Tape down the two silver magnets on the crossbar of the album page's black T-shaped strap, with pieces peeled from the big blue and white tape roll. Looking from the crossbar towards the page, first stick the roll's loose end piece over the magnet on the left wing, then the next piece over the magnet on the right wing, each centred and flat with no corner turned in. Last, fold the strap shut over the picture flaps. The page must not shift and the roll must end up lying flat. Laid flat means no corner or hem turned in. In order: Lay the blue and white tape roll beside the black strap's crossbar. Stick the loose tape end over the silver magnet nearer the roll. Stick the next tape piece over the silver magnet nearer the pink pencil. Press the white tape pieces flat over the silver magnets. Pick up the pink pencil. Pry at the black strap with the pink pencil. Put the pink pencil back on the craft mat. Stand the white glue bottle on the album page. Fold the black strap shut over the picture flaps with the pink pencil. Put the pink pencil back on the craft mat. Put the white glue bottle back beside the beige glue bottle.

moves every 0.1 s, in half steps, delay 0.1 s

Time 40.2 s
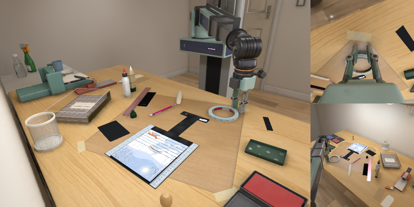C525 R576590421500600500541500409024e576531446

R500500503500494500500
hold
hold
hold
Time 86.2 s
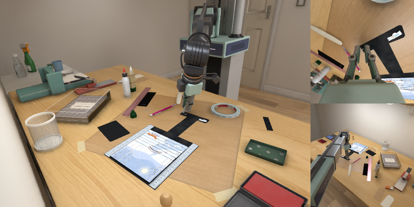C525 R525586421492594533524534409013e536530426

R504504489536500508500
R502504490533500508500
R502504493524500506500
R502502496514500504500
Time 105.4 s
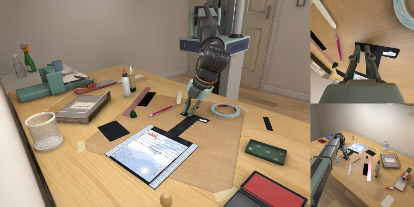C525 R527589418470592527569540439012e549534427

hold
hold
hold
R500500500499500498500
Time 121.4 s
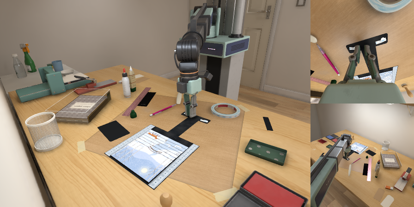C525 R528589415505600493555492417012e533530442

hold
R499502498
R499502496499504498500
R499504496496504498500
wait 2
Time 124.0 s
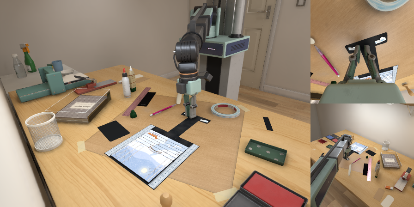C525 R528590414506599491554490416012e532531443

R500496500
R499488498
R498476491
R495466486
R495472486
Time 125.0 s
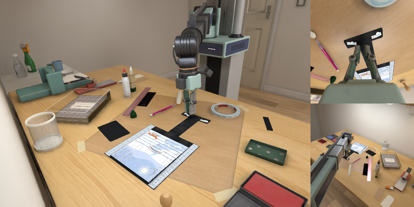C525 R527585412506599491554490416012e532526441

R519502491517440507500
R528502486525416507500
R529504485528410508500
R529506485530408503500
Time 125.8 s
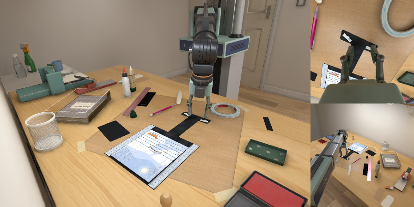C525 R535586408498598517597506478046e541528423

hold
R504502499504488499500
hold
hold
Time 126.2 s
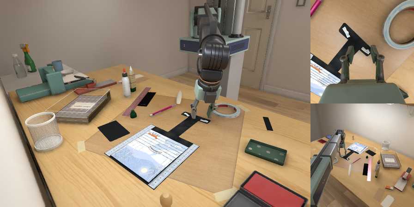C525 R537587407494596526600505505046e545530417

R500500500
R500504500
R498510501
R498512501
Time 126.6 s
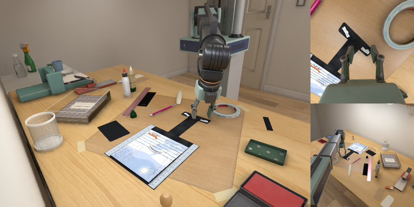C525 R537588407494596526600505506046e545530417

R500510500
hold
hold
R500500500
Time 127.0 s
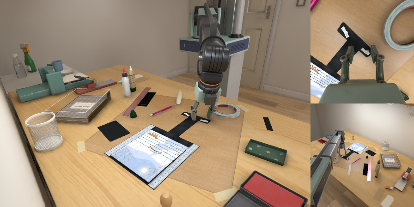C525 R537589407494596526600505506046e545532417

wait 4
R500502500
hold
hold
R500502500
R500502500
R500504500
hold
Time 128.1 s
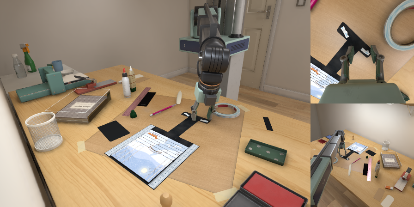C525 R537590407494596526600505506046e545532417

hold
R500502500
R500504500
hold
R500500500
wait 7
R497500500
hold
R496500501
R496500501
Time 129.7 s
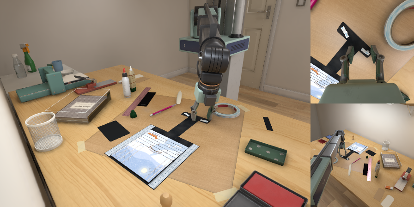C525 R537590407494596526600505506046e545532417

R494500500
hold
hold
hold
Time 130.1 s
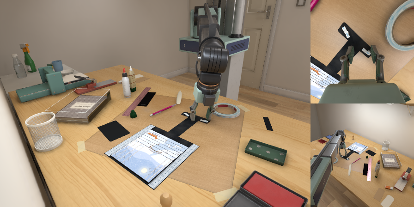C525 R536590407494596526600505506046e544532417

hold
R498500501500500494500
R498500504499502490500
R498500504499502490500
hold
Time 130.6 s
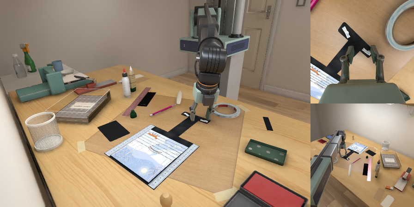C525 R536590407496596526600503505046e543532417

hold
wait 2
R500502500
hold
hold
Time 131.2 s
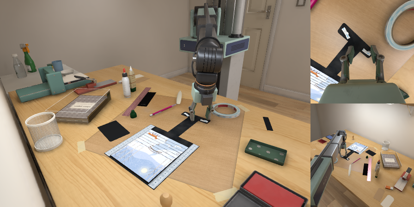C525 R536590408499597526600500505046e542532417

R500502500
hold
R500504500
hold
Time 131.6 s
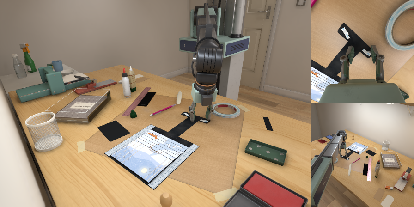C525 R536590408499597526600500505046e542532417

hold
R500500500
hold
hold
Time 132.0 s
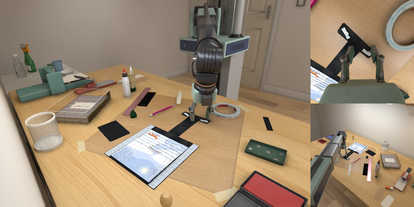C525 R536590408499597526600500505046e542532417

hold
hold
hold
hold
R500502500
hold
hold
R500502500500500500496
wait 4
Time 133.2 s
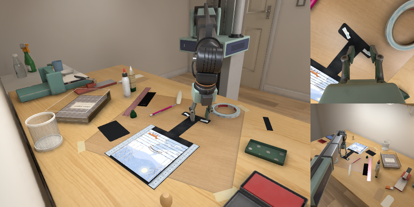C525 R536590408498597525600500505042e542532417

hold
hold
R500502500502500499495
hold
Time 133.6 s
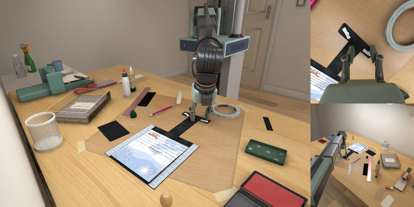C525 R536590408498597526600500505042e542532417

R500502500502500499496
hold
hold
hold
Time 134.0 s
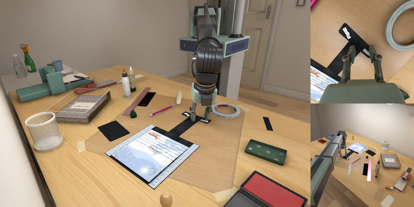C525 R536590408499597526600500505039e541532417

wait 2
R499500498501504489500
R497498497500506479500
R496498498500506479500
R496500501
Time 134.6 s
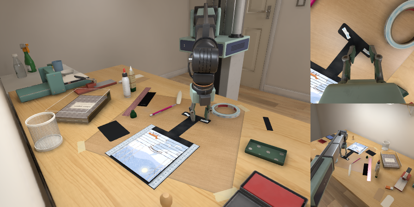C525 R535590408506596526600493503039e539532417

R495502504500502494500
R497502505
R495502507
hold
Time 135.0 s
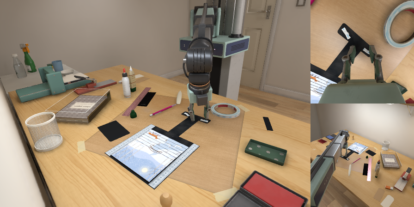C525 R535589408509596526599490502038e536532417

R497498505
R500492503
R498484501
R500480500
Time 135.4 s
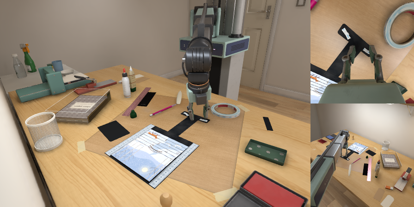C525 R534589409510596526599490501039e535532418

hold
R500492500
hold
hold
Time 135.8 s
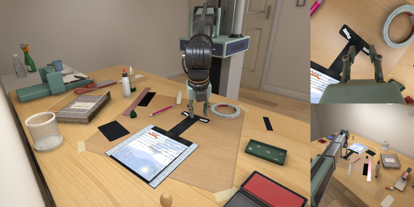C525 R534586409510596526599490501039e535530418

hold
R502502496494484500500
R501502492489470499500
R502502487486458499500
R502502487483454499500
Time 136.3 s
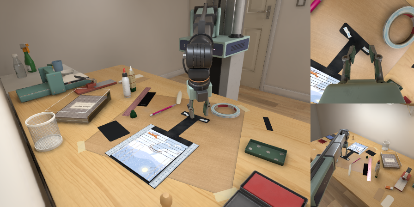C525 R534587408508597524599489509039e536529418

R501502486483454499500
R502502487483454499500
R501502486483454499500
R501504486483454499500
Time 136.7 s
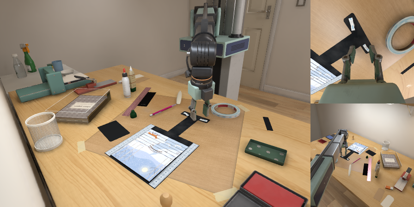C525 R535587406503598517593491535039e539529420

R501504486483454499500
R502504487483454499500
R502502487483452499500
R502502487483456499500
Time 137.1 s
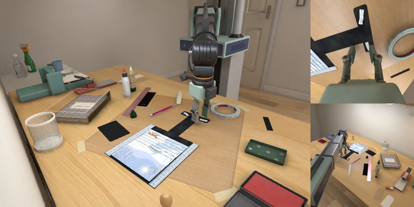C525 R535587404501600508581495559039e540528423

R502504490489468499500
R502508496
R502512499497494500500
R500512500
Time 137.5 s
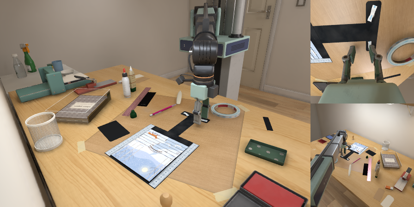C525 R535588402500600501567499574039e541529426

hold
hold
R500502500
hold
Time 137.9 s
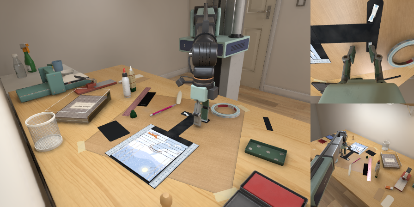C525 R535590402500600500566500575039e541530426

hold
R500502500
hold
R500504500
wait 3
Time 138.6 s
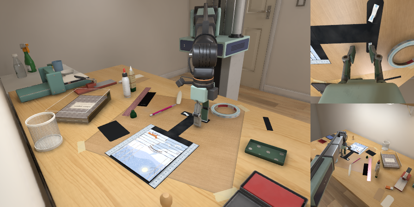C525 R535590402500600500566500575039e541531426

hold
hold
R500502500
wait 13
R500502500
hold
hold
hold
hold
R500500500
R500496500
R499492498
R496488498
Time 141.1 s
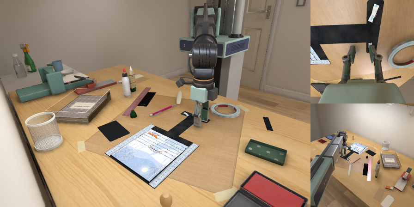C525 R535590402500600500566499575039e541531426

R482482492
R473478487
R473482487
hold
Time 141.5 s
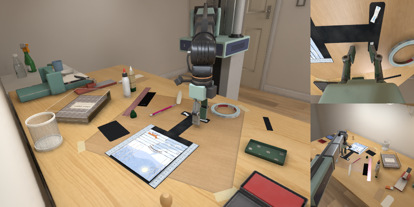C525 R533588401500600500566500575039e539528425

hold
hold
hold
R500496500
R500486500e500486500
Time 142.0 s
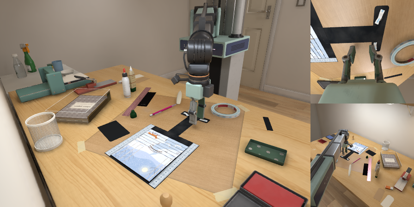C525 R531586400500600500566500575039e537527424

R500472500e500470500
R500454500e500454500
R500440500e500440500
R500430500e500432500
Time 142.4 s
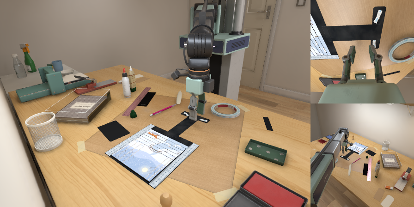C525 R531581400500600500566500575039e537523424

R500436500e500438500
R500450500e500450500
R500454500e500452500
R502448499e500446500
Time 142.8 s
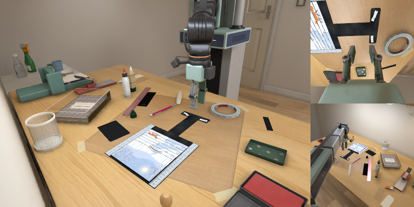C525 R531571400500600500566500575039e537513424

R500440500e502440499
R500442500e500442500
R500446500e500446500
R500454500e500454500
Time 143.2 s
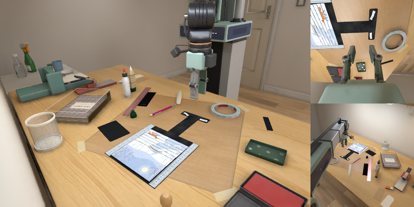C525 R531561400500600500566500575039e537504424

R500468500e500466500
hold
hold
hold
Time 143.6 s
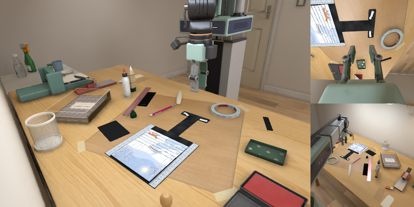C525 R531556400500600500566500575038e537497424

hold
R495514504499492523509
R491528505496482544500
R488540508493472562500
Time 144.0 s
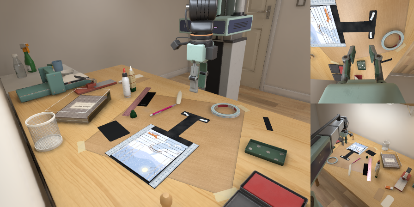C525 R531558400495600500565503576041e538498424

R485542508494466566500
R484542506496460568500
R486540505497456566500
R487540506499452565500
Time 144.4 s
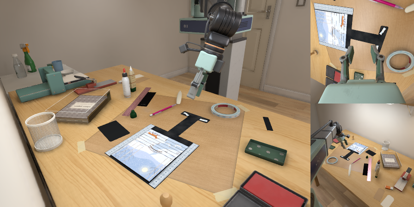C525 R528565401460591492543526586048e553507429

R487540506500448564500
R488540505503442561500
R488540505506440559500
R490540506509436556500
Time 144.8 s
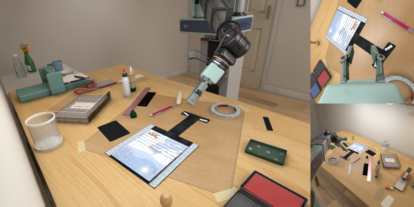C525 R526572402435572476504535594048e564522438

R491542505511434555500
R491542505514430552500
R491542505517428549500
R491542505520426547500
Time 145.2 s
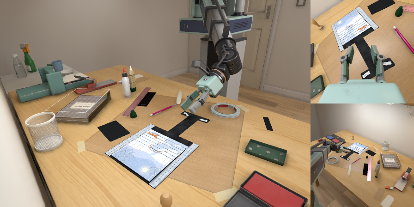C525 R524578403429552453459523588048e567538451

R494540505520428544500
R498536504516448531500
R500530503
R500526500
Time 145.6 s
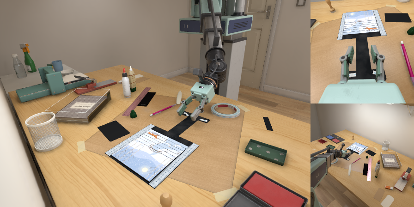C525 R524585404439543434427501568048e562548463

R500522500
R498516501
R498508501
hold
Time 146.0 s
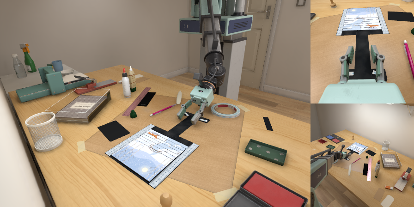C525 R524588404440543433425500567048e561552464

hold
R500500500
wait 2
R502504499
R500506497
hold
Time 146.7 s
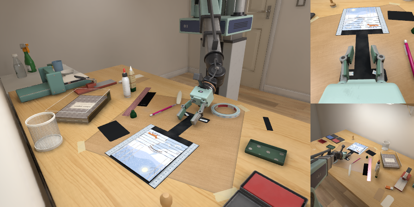C525 R524589404440543433426500567048e561552464

R499504498
hold
R500502500
hold
hold
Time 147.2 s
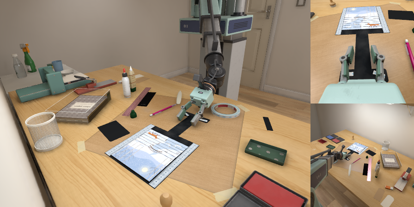C525 R523590404440543433426500567048e561553463

hold
R500502500
hold
R500504500
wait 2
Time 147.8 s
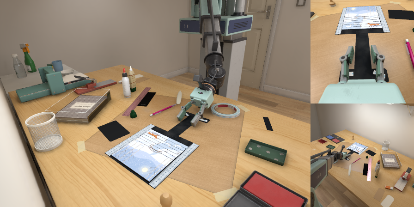C525 R523590404440543433426500567048e561553463

R500500500
hold
hold
hold
R498502501
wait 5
R500502500500500500494
hold
hold
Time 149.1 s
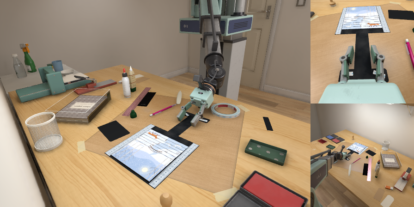C525 R523590404440543433425500567046e561554463

hold
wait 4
R500500500
R500496500
R500494500
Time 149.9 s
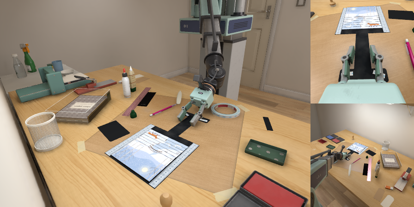C525 R523590404440543433425500567042e561554463

R500492500
R500492500
R499492498
R499494498
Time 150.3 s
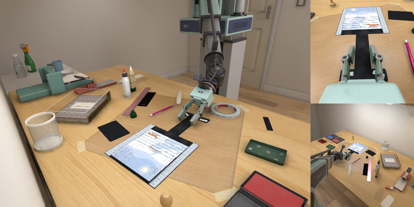C525 R523589404440543433425500567041e561552464

hold
R500498500
hold
hold
R498502501500500500507
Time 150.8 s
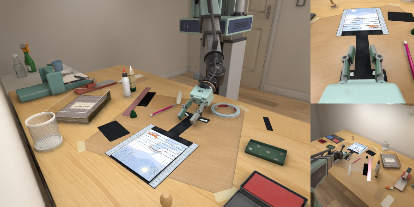C525 R523588404440543433425500567041e561552463

hold
R498504501
R501506502
R501508502
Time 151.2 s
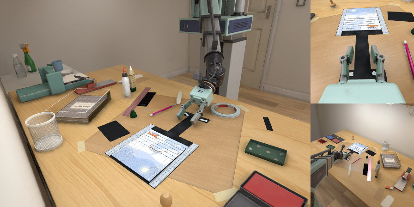C525 R523588404440543433425500567048e561552464

R500508500
R500506500
R500504500
hold
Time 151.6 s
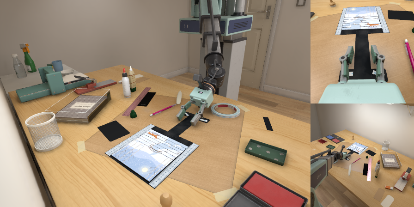C525 R523590404440543433425500567048e561553464

R500502500
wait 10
R500502500
hold
hold
hold
hold
hold
hold
R500500500500500500494
hold
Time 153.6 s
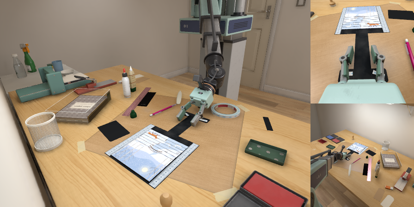C525 R523590404440543433425500567048e561554464

hold
hold
hold
hold
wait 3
